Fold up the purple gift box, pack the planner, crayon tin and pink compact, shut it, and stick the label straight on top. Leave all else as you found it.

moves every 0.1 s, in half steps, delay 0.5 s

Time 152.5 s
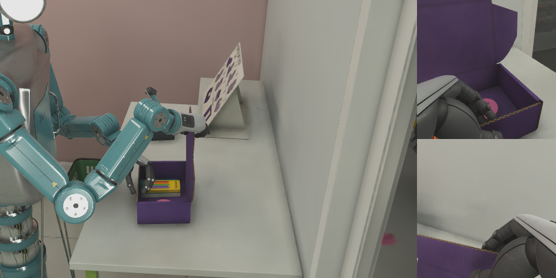C528 R497666571498572570599493509015t516532624i521563626m504562626e429680500 L459717569505583444400500491015t515468625i521438625m504438625e378697640

Rt500505500i500495500m500494500 Li500506500m500506500
Rt500505499m500498499 Lt501485496i500507497m501503498
Rt502516494i499490496m500495497 Lt503472489i499515491m501507495
Rt504530485i499482490m501491494 Lt505463482i498521487m501510493
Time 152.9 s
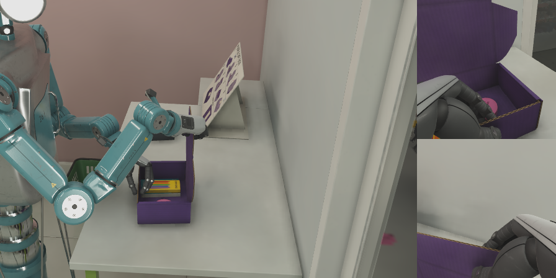C528 R497667571498572569599493509006t515536624i521557625m504557626e429681499 L459717569506583444400500491008t515465625i521443626m504443626e378697640

Rt505537479i498477486m501488493 Lt504467483
Rt505535480
R497500500502500483500i500476487m500487493 L500500500m500511494
R492502499505500454500 L500504497e508498507
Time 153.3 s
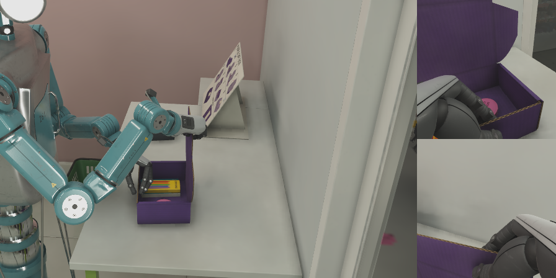C528 R497667571498572569599493509000t515538625i521553626m504553626e429681499 L459717569506583444400500491000t516463623i521449625m504448625e378697640

R486504498507500432500 Le510496510
R487506500508500424500
R490508500509500426500
R494510499508500431500
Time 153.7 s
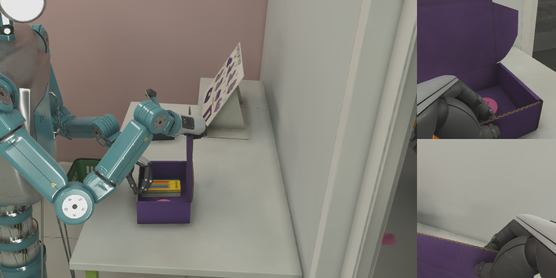C528 R497667571498572569599493509000t515541624i520553625m505552625e429681499 L459717569506583444400500491000t516460623i521449624m505448624e378697640

R501514502507500437500t501533481i497473485m501490494
R508516501505500441500
R512520503507500442500
R517524502505500444500
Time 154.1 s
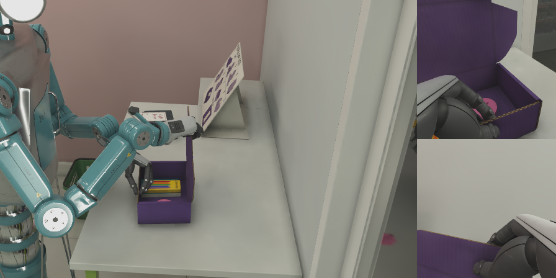C528 R496668571527564572588453508000t517542623i522554626m504551624e415689495 L459717568506583444400501491000t515460623i521449624m502448624e379697641

R517526502506500448500
R520530503505500456500t500533482
R522532503503500465500
R524536502503500470500
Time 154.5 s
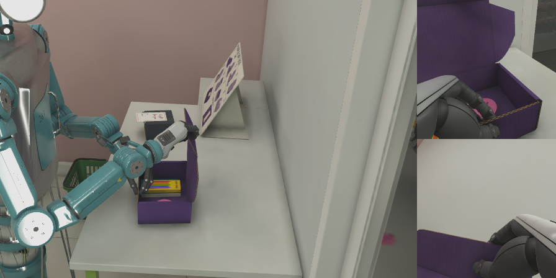C528 R497670571554539575553416505000t518542623i521555626m505550624e406691489 L459717568506583444400501491000t515460623i521449624m502448624e379697642

R522538503503500478500t500531483i497472485
R521538502501500484500
R517534502498500491500
R513532500
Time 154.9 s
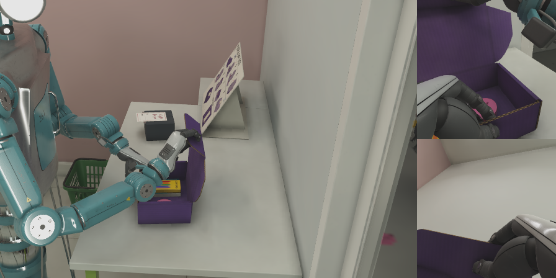C528 R500673571564515576521402502000t518543623i521555626m505551625e412689490 L459717568506583444400501491000t515460623i521449624m502448624e379697642

R508528501498500501500t501531483m500485492
R507526500498500501500
R507522500498500501500
Ri497476486
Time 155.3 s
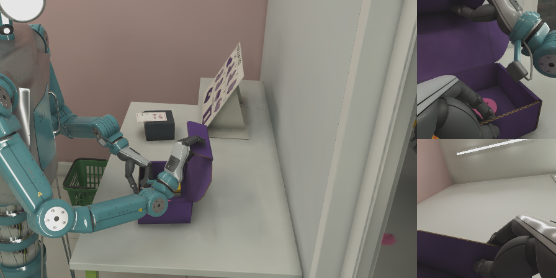C528 R504678572565502576504400500000t517543623i522555626m505554625e417688496 L459717568506583444400501491000t515460623i521449624m502448624e379697642

R503516498
Lt504469483i498522488m503512493
Rt504533482i497476487m504483491
R500512497
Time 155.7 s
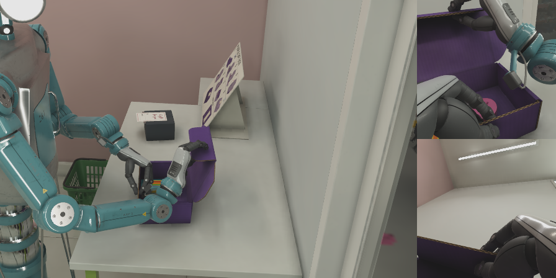C528 R505681572565500576501400499000t514542624i521553625m501555626e419688498 L459717569506583444400501491000t515460623i521449624m502448624e379697642

R486496495498500514500
R468476494496500525500
R450462493493500540500m498484492
R442458493494500552500
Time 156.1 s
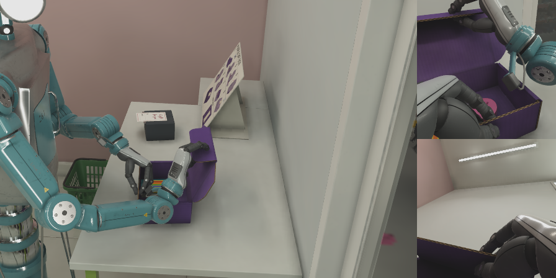C528 R505681572565499576500400499000t514541624i522552625m501555626e419687499 L459717568506583444400501491000t515460623i521449624m501448624e379697641

R445464494494500555500
R456472495495500549500t502526487i498482491m501489494 Lt503476489i499517492m503510495
R475484496497500530500t501509497i499494498m501496498 Lt501491497i500506498m501503499
R490494497t501500500i501500500m501501500 Lt500501500i500499500m500499500
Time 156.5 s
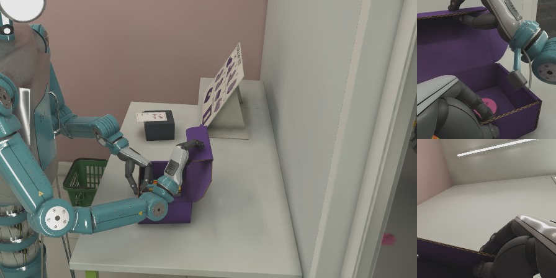C528 R500678571565508576511401501000t515541624i522552625m507554625e410690491 L459717568506583444400501491000t515460623i520449624m501448624e379697642

Rt500499500i501501500m501502500 Lt500501500i499499500m499499500
Rt500499500i501502500m501502500 Lt500501500i499498500m499498500
Rt500499500i500502500m501503500 Lt500502500i499498500m499498500
Rt500495500i500506500m500506500 Lt500506500i500494500m499493500
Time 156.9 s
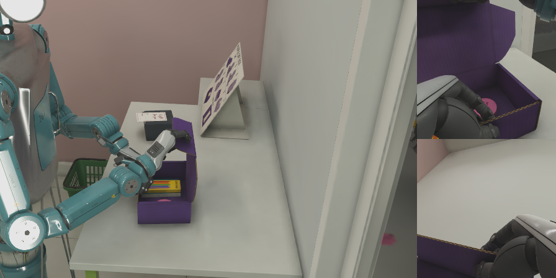C528 R490673570558531575543410505000t515541624i521552625m503553625e399693487 L459717568506583444400501491000t515460623i521449624m502448624e379697642

Rt500493500i499507500m500507500 Lt500507501i500492500m501491500
Rt500494500m499505500 L500500500t500504501i501494500m502494500
hold
Lm502500501
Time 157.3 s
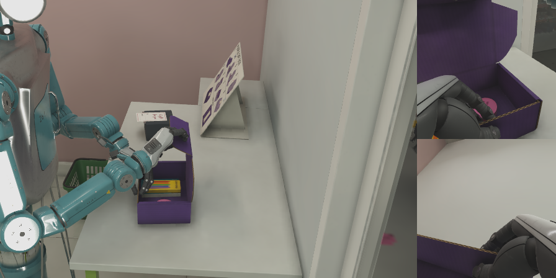C528 R489672570557534575547412505002t515538624i522554625m505555626e398693488 L459717568506583444400501491001t515462623i520446625m501446625e379697642

hold
R497498500t500498500i500502500m500502500 L500498503t500503500i500496500m502497500
R478486497501500504500t500494500i500506500m500506500 L499484508t500506500i500493500m501494500
R457470493499500508500 L499464516t500506500
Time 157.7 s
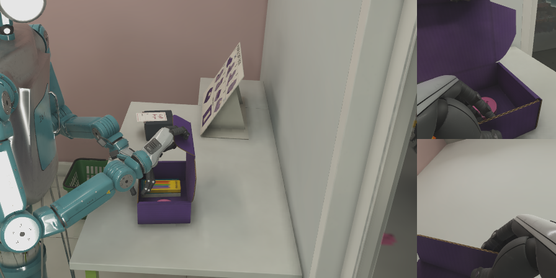C528 R489672570557534575547412504014t515533624i521561625m505562625e398693488 L459718568506583444400500491015t515468624i520439625m501438625e379697641

R447462473497500510500 L498446524
R451458449500500510500 L499438531498500501500
R474460439503500520500 L504444542493498500500
R496464438506498531500 L512454556489496498500
R515488424509498541500 L517462582486496498500
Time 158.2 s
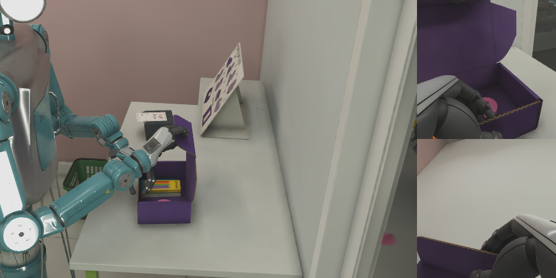C528 R487671570556534575548412504019t515530624i521564625m504564626e396694488 L459717569506583444400500491020t515471624i521435625m504436625e379697642

R528516401511500547500 L517464602483496498500
R540542397512500549500 L519468611483496498500
R549558405511500547500 L524474612483494498500e476458591
R563568417511500547500 L533478613483494498500e481452584
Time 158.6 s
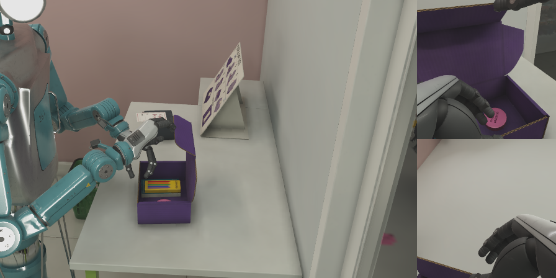C528 R478663561553540575556417504027t515526624i521568625m504568626e389693482 L459705576506582443401500490028t515474624i521432625m504432625e382695646

R570574430512500549500 L540482613485496496500e486452571
R573572450511502552500 L549482608485496496500
R566566475511502554500 L557484602483494498500
R542548506510500550500 L570484590480492497500
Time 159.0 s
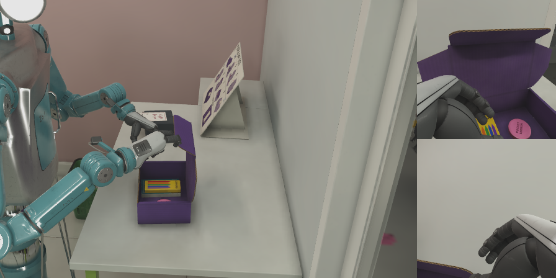C528 R482665542537549579580440500027t515526624i521568625m504568626e391684465 L463697595509575434401500487028t515474624i521432625m504432625e378690662

R518530521509500538500 L580484573478492497500
R503514518504500522500 L575486533479494496500
R500506507 L560490497482494496500
L535496483489496498500
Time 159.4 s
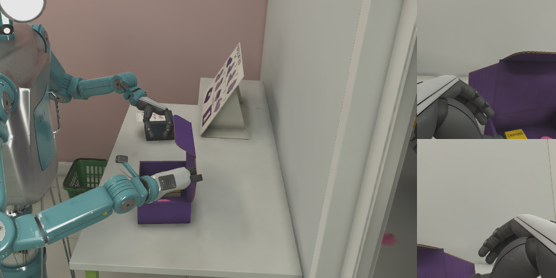C528 R496680528519552583596472496027t515526624i521568625m504568626e401670454 L471692618513566426401501483028t515474624i521432625m504432625e376680678

hold
hold
hold
hold
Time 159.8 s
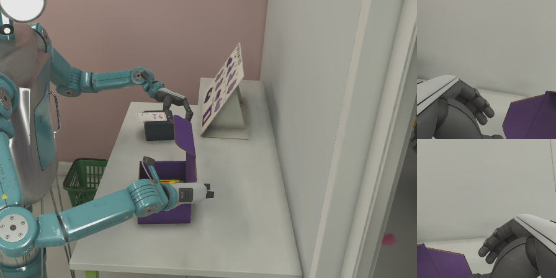C528 R501687530504550587600500496027t515526624i521568625m504568626e409671458 L487688633518554418402500479028t515474624i521432625m504432625e384677679

R504500525 L508500477
R508500547t500503500i500497500m500497500 L513500458t500498501i500501501m500503500
R506500551t500505500i500495500m500494500 L512500453t500495501i500503501m500505500
R501500537t500505500i500495500 L507500462t500495500i500504500m500505500
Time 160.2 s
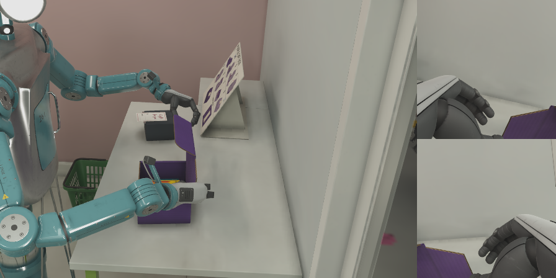C528 R501687530504550586600500496027t515526624i521568625m504568626e409671458 L492687631520550416403500477028t515474624i521432625m504432625e388679676

R496500521t500505500i500494500m500494500 L502500479t500494500i500506500m500505500
Rt500504500i500494500m500494500 L500500493t500494500i500506500m500505500
Rt500504500i500494500m500494500 Lt500495500i500505500m500505500
R500500500t500504500i500494500m500494500 Lt500494500i500506500m500506500
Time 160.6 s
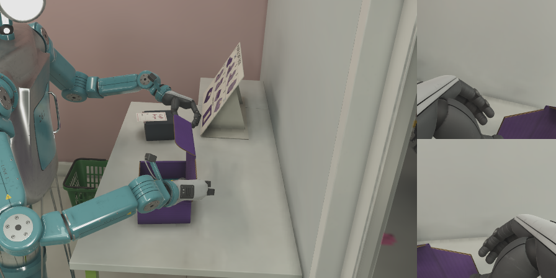C528 R501687535504550586600500496027t515526624i521568625m504568626e411673461 L493687626520550416403500477027t515474624i521432625m504432625e389680674

Rt500504500i500494500m500494500 Lt500494500i500506500m500506500
Rt500505500i500494500m500494500 Lt500494500i500506500m500506500
Rt500505500i500495499m500495499 Lt500494500i500507500m500506500
R498500501500502500500t500505500m500499499 L499502498500496500500t500492497i500505498m500503498
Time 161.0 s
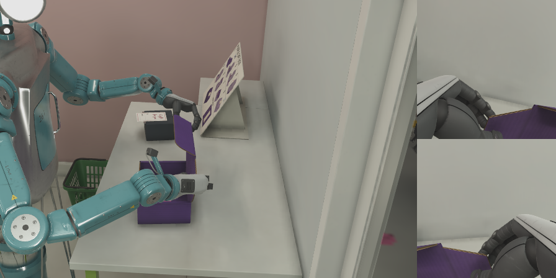C528 R501687540504550586600500495013t515532624i521561626m504560626e413674464 L494687621520550416403500477015t515468625i521437626m504439626e391681672

R490502503500520500500t501512495i499491496m500495497 L491502494500478500500t502479491i499512494m501506496
R479502506500540500500t503525488i498483492m501491495e445560539 L481504492500460500500t504467482i498519489m501510493
R472502506500554500500t504534482i498476488m501486493e426588581 L474502489500446500500t505465481i498521488m501512493
R473502508500564500500t504532483i497477488e421594617 L476502488500436500500t505467482m500514492
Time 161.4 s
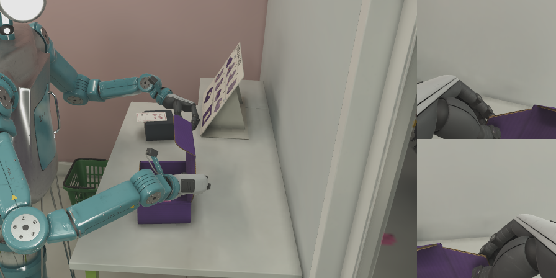C528 R501687540504550586600500495002t515537625i521554626m504553626e413674464 L494687621520550416403500477002t515462625i521444626m504445626e391681672

R473502511502566499500m501486492e422580639 L476502485500434500500i497522489m500515492
R470504513503562500500e429560639 L473504481498438501500t505468483e460542367
R465506517501554502500t506531483m502485492e443536613 L469506479498448501500e465522401
R464504522500542503500e457518580 L469506473500460503500e472512426
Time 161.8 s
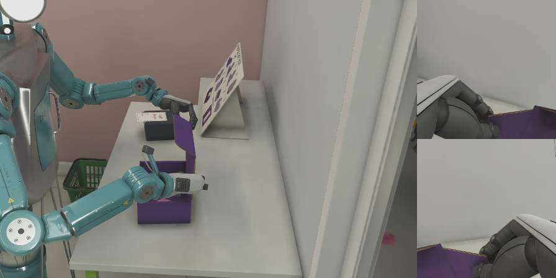C528 R500688540516551585598500482000t515539624i522552625m504553625e407680467 L492688621532550420407500463000t515458624i521446625m505445626e386685668

R463504528500530500500e470508553 L470508467500470503500e477506442
R465506534500520500500e478504534 L473508461498478501500e483502460
R467506540501514502500e490502523 L477510457498486501500e489502476
R473506543501508502500e500500513 L483510455500492503500e498500487
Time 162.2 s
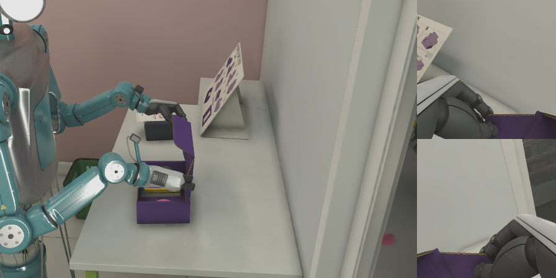C528 R495687541551550570581500441000t514540623i521551625m505553626e392696492 L488687619564550441432500427000t514457624i521447625m501444626e376697642

R476510541503504500500t504533483m500489494e501500502 L485512456500494500500e500500497
R474514535502502499500e498500491 L483516460499496498500t504466481m503511494e496500508
R469522531503502498500e492500483 L477524467498498497500m503509495e488500517
R465528527508502494500e478500481 L471530472495498494500e477500522
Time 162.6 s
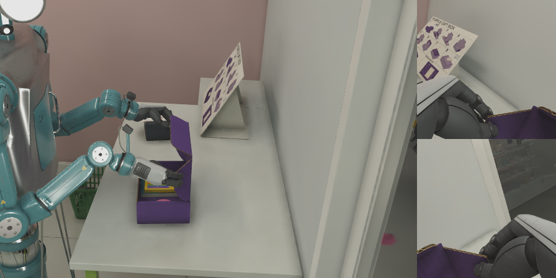C528 R488688545567550555564499423000t516540623i521551625m505552625e385698504 L482687614576550458452500413000t514458624i520447625m501446625e371699631

R464536522511502492500e462500483 L469538476491498492500e471498527
R463542518511498492500 L469542479490500490500e471496535
R466548515510496493500 L470548483493502490500e471494537
R471550512510494493500 L473550488493506490500
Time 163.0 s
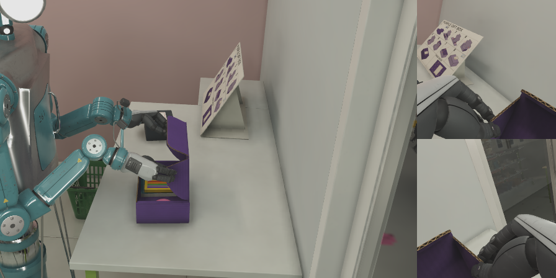C528 R483689550572549550558498418000t518538624i521552626m507551625e384698504 L477689607580548464459501409000t516459624i520445625m502448624e369699631

R476552508508492494500 L477550490492508493500t503466482i499524488m501513493
R482552506508492497500 L482550493494508495500
R486546508507492500500 L488544494495506496500
R493532510504492502500t506533483m497484491 L495530494
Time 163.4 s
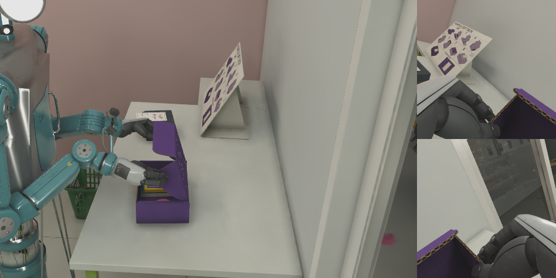C528 R477693551578541548553498415000t517538624i521553626m508553626e377698501 L472693605586540467464501407000t516459624i521445626m504446625e364698635

hold
L503512490
hold
R502510509500494507500t506531485i497476488m499485492 Lt505469484i499523489
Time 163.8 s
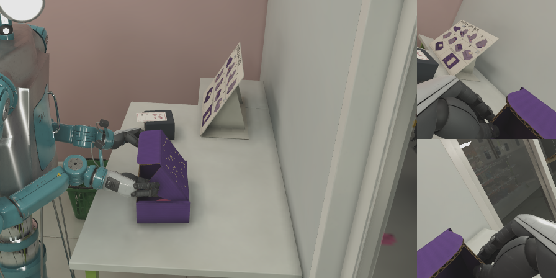C528 R472701550581531549552498415000t515539624i521553626m508554627e369697498 L466701605589531466464501407000t514458624i520445625m502446625e357697639

R501510504500506507500t506526488i498479490m499487493 L503510498t504474488i499519491m503512494
R501510502500518507500t505523490i498481491m500489494 L502510503t503480492i499515494m502510495
R500510503500526507500t505521491i498483492m501491495 L504510502t500492497i499506498m501503498
R498508504499528506500t504519492i499485493m501492496 L503506500500506503500t498500500i497499500m499499500
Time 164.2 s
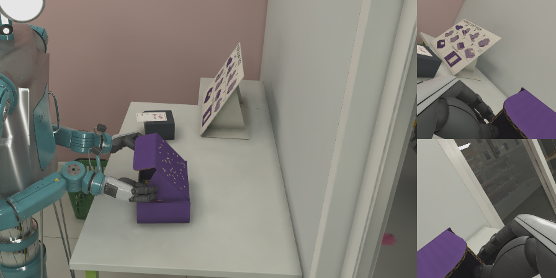C528 R471703550582529550553498415000t514539624i521554626m506554627e368697497 L465703605589529466464501407000t514459624i520445625m502445625e355697639

R500506503499520506500t503518493i501487495m501493497 L493506500500512503500t499500499i499498500m499498500
Rt502517494i502489496m501494497 L481506502500522503500t499500499i499497500m499497500e489486556
L473504508501534502500t500501499i500498500m499497500e486474588
Rt501516494 L472500516501542502500e490458613
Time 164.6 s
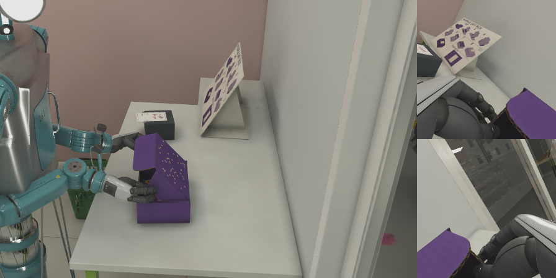C528 R471704550586529542544499410000t516539624i520552625m504552625e367697502 L465704606589530465463500407000t515460624i522445625m503446625e355697640

R501504502 L483492540506544508500t500508500i500494499m500493500e508440637
Rm500495497 L497480562511542514500t501513501i500488500m501489500e533418650
Rt500516494 L513468573520540520500t501517501i500484500m502485500e563394653
L526462571529538525500t501519500i500482500m502483500
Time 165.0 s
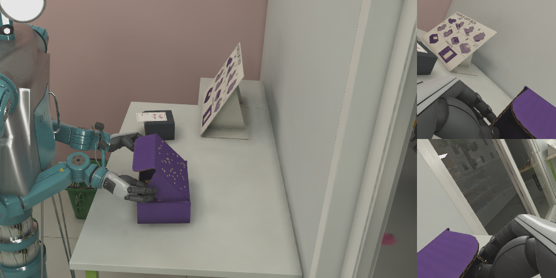C528 R471704550590531531533500406000t517538624i521552625m505552626e367697511 L463705606584531456454500411004t514461624i520442626m502443625e354695646

L537462552537534529500t501519500i500482500m501482500
L546464528541532531500t500519500i500482500m501482500
L550466507544534532500t500519500i500482500m500482500
L556466491545538529500t500516500i500486500m500485500
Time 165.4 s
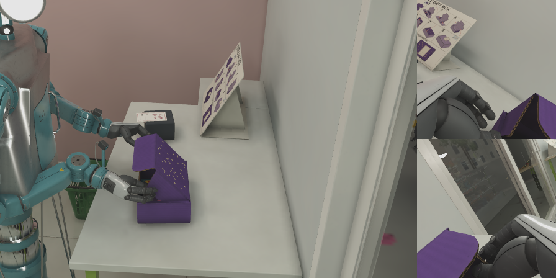C528 R471704550590531531533500406000t517538624i522552625m504552625e367697511 L459702614565539435429500430021t514470624i521434625m502435625e356683673

L559470475545544529500
L565478456546554531500
Rt499515494 L570484437544566532500
L570490420539574531500
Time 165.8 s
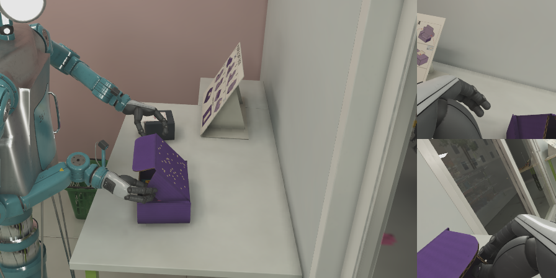C528 R471704550590531531533500406000t517538624i522552625m504552625e367697511 L467695623537568437414500450066t515493625i521411626m504413626e375660694

L564496412535578529500
L551504411534576525500
L539510413530570520500
L529518413526568515500
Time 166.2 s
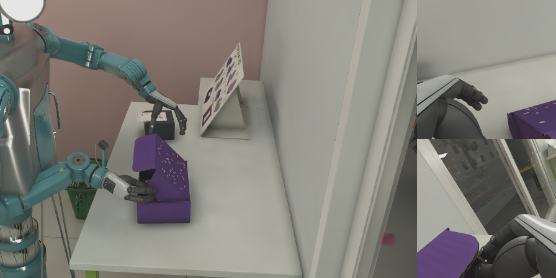C528 R471704550590531531533500406000t517538624i522552625m504552625e367697511 L478691618501590457402492481091t515506625i521400626m504401626e400655690

L525524414522566513500
L518524418520562510500
L513522425517558510500
Rt498516494 L508516451512538506500
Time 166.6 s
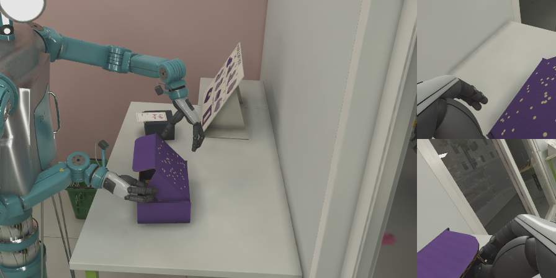C528 R471704550590531531533500406000t516538624i522552625m504552625e367697511 L489691601466594490409470530091t515506625i521400626m504401626e429649667

L506506481506516501500
hold
hold
hold
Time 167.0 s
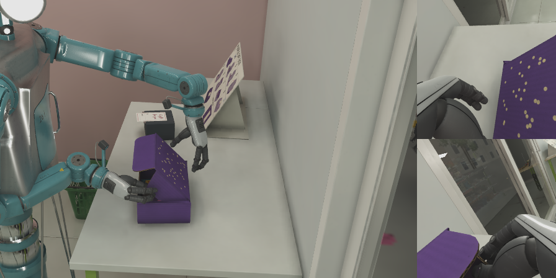C528 R471704550590531531533500406000t516538624i522552625m504552625e367697511 L493696583460588526439453564091t515506625i521400626m504401626e442641630

hold
hold
L501502502
hold
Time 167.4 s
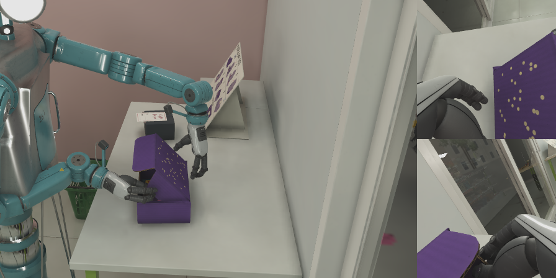C528 R471704550590531531533500406000t516538624i522552625m504552625e367697511 L494696581462587532444451567091t515506625i521400626m504401626e442640624

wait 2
Rt498520492i498486494m501494497 L486512498e499504516
Rt500531485i498478489m501490495 L472524496500498500500
Rt502537480i498474486m501488494 L470526497
Rt501529486i499480490m500491495 L478522497501502502500
Rt500510496i500493497m500497498 L489512498
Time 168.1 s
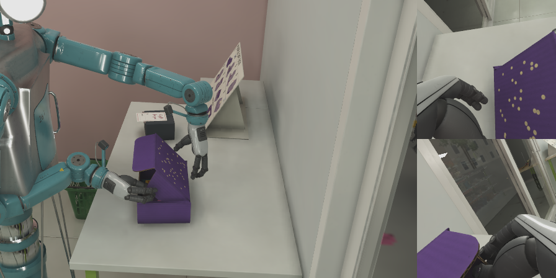C528 R471704550590531531533500406000t516538624i522551625m504552625e367697511 L494697581462587531443451566091t515506625i521400626m504401626e442640625

Rt500499500i501501500m499501500 Li501500500
Rt500498500i500502500m500502500
Rt500498500i500502500m500502500 L496508501i503501500
Rt500498500i500503500m500503500 Lt502499500
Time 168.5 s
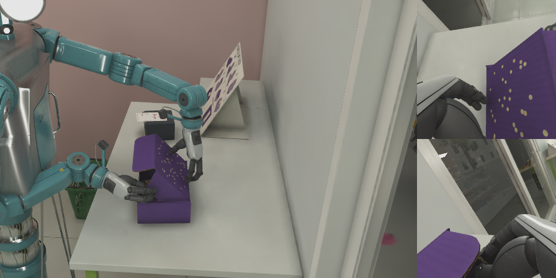C528 R471704550590531531533500406000t515539624i520551625m505551625e367697511 L489700580462587531443451566091t515506625i521400626m504401626e442643629

Rt500495500i500508500m500508500
Rt500491500i500513500m500511500
Rt500494500i500510500 Li502500500
hold
